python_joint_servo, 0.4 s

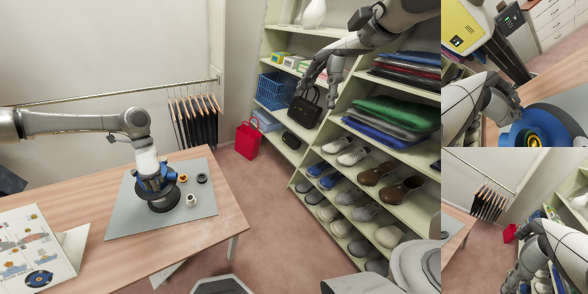R joints 64 84 -17 112 -94 100 -138, 500 -323 527, 0 0 -100, 100 0 0, 104, tips 9 -10 133, 25 112 135, 7 113 135, -11 113 131. L joints 86 60 -98 98 -53 79 61, 478 192 230, 8 3 -100, 95 30 8, 14, tips 16 -36 134, 25 -64 134, 6 -68 134, -11 -43 69. Torso joints 763. Base. Camera 139 -11 697, 73 -10 -68, -13 -99 0
right.servo_j([1.119, 1.471, -0.298, 1.961, -1.633, 1.748, -2.410])
right.gripper.move(0.104)
right.move_thumb(0.009, -0.010, 0.133)
right.move_index(0.025, 0.112, 0.135)
right.move_middle(0.007, 0.113, 0.135)
right.move_ring(-0.011, 0.113, 0.131)
left.servo_j([1.504, 1.054, -1.716, 1.715, -0.933, 1.384, 1.058])
left.gripper.move(0.014)
left.move_thumb(0.016, -0.036, 0.134)
left.move_index(0.025, -0.064, 0.134)
left.move_middle(0.006, -0.068, 0.134)
left.move_ring(-0.011, -0.043, 0.069)
torso.move(0.763)
base.move(0.000, 0.000, 0.000)

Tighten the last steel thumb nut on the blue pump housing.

right.servo_j([1.108, 1.478, -0.292, 1.969, -1.629, 1.741, -2.407])
left.servo_j([1.614, 0.857, -1.760, 1.732, -1.202, 1.680, 0.517])
left.gripper.move(0.000)
left.move_thumb(0.018, -0.062, 0.123)
left.move_index(0.023, -0.056, 0.131)
left.move_middle(0.006, -0.055, 0.129)
left.move_ring(-0.011, -0.044, 0.064)
torso.move(0.765)
